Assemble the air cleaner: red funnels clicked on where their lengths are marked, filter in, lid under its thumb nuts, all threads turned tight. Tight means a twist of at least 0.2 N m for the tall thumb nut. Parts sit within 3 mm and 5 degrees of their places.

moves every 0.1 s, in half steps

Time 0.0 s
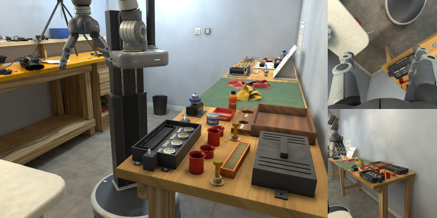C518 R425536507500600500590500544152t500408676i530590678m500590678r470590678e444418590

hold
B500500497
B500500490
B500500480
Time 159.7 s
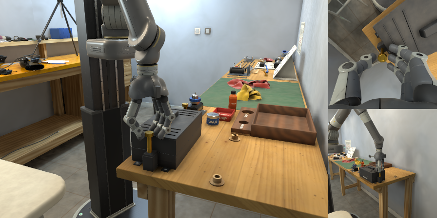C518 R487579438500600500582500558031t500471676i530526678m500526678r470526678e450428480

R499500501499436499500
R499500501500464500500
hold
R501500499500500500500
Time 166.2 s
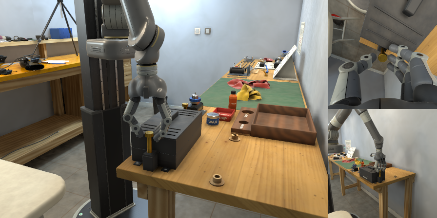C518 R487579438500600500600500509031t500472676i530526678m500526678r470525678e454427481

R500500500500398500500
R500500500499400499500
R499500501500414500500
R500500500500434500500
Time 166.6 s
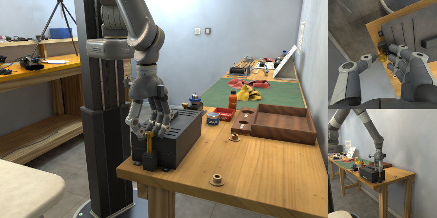C518 R487579438500600500567500574031t500472676i530526678m500526678r470525678e447429479

R500500500500464500500
R500500500
hold
hold
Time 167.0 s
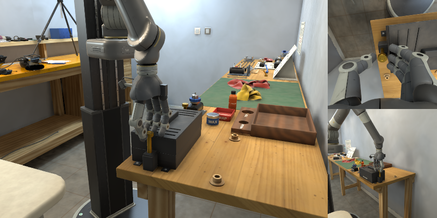C518 R487579438500600500554500584031t500472676i530526678m500526678r470525678e445430478

Rt500505500i500496500m500495500r500496500
R500500500500502500500
R500500500500506500500t500505500m500495500r500496500
R500500500500514500500t500505500i500496500m500495500r500496500
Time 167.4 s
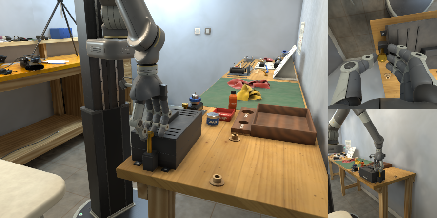C518 R487579438500600500557500582023t500476676i530522678m500522678r470521678e445430478

R500500500500536500500t500499500i500496501m500500499r500496501
R500500500500558500500t500499500
R501500501500578500500t500508497i500498499m500494498r500498499
R500500500500594500500t500523491i500492496m500486496r500491496
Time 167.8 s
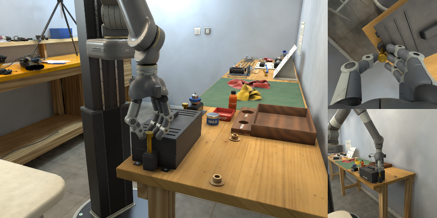C518 R487579438500600500590500545021t500477675i530518678m500522678r470517678e450428480

R500500500500602500500t500534483i500486493m500480493r500485493
R501498501500604500500t500531485m500479493
R504498501500602500500t500527487i500493498m500477492r500493497
R507498499500602500500t500521491i500499501m500477493r500500501
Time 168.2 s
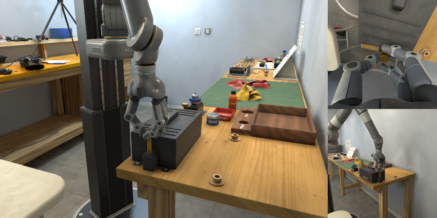C518 R486579438501600500594499467018t500483674i530506672m500525679r470504672e458426482

R506498497500602500500t500517493i500503502m500480494r500504502
R506498494500602500500t500514494i500505502m500482495r500505502
R504500496500602500500t500511495i500506502m500484495r500506502
R503500494501602501500t500509496i500506502m500486496r500505502
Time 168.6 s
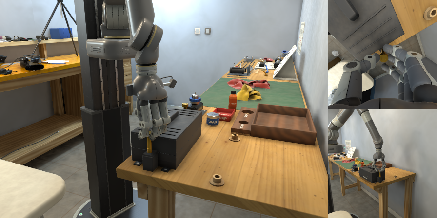C518 R487579439501600500543500409019t500481675i530511675m500524679r470510674e466425485

R501500496501602501500t500508497m500485496r500504502
R500500494500604500500
R499500496500604500500t500511496i500500501m500485495
R497500497501602501500t500513495i500499500r500499500
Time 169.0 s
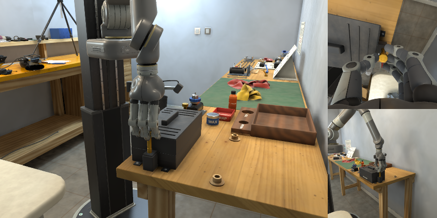C518 R487579438501600500464501407019t500480675i530514676m500523679r470513676e475425487

R497500497501602501500i500499500
R496500499500602500500t500512496r500500499
R494500500500604500500e537506515
R496500501501604501500t500511496i500501500m500487496r500501500
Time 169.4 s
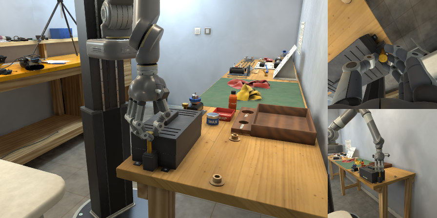C518 R487579438501600500408501460019t500479676i530513676m500522679r470512675e484426490

R496500501501602501500
R496500501501602501500
R494500503501604501500
R496500504500600500500e541514516
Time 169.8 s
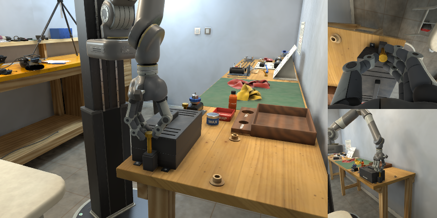C518 R487579437501600500407501538020t500479676i530514676m500522679r470513675e494429494

R496500504500586500500
R496500504501566501500
R496500504501536501500
hold
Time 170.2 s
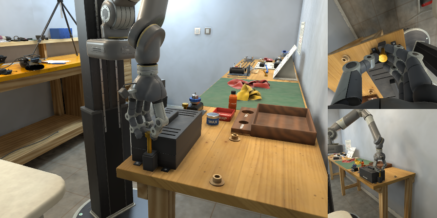C518 R487579437500600500430501572020t500479676i530514676m500522679r470513675e501432497

R497500506
hold
Rt500508497m500490497
R497500506500494500500t500503499m500497499
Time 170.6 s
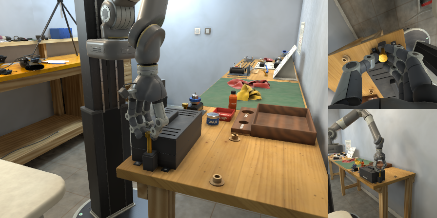C518 R487579437500600499430501571020t500479676i530514676m500522679r470513675e501432497

R497500506500484500500t500499500i500501500m500501500r500501500
R499500504501464501500t500498500i500502500m500502500r500502500
R497502503501442501500t500497500i500504500m500503500r500504500
R499502504501418499500t500497499i500505500m500505499r500505500
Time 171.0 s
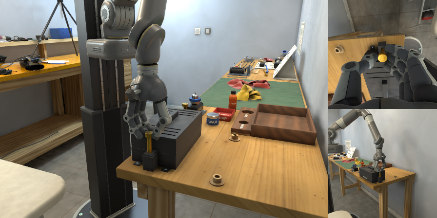C518 R487579438500600500410500544026t500475676i530517676m500525679r470515675e498430496

R497500503501400499500t500495499i500508501m500503499r500508501
R499498499500394500500i500507502r500508502e448482481
R500500500500392500500t500498500i500506502m500499500r500507502
R500500500500394500500m500499500
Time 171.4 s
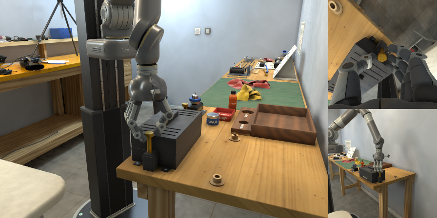C518 R487579438500600500407500464032t500471676i530524678m500527678r470524677e487427492

R500500500500394500500
R500500500500394500500i500501500
R500498500500394500500i500501500r500501500
R500498500500394500500
